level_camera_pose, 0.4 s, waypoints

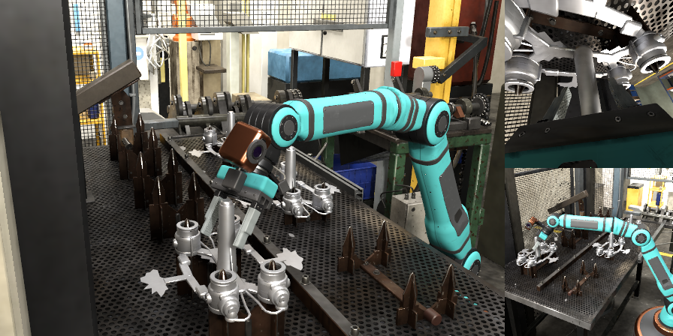R -49 427 903, -39 79 -47, 76 0 -64, 70. Camera 1480, 0 31 95, 100 -1 0
R488607476461579453576500436070

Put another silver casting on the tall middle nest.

R490603478461579453577500436075
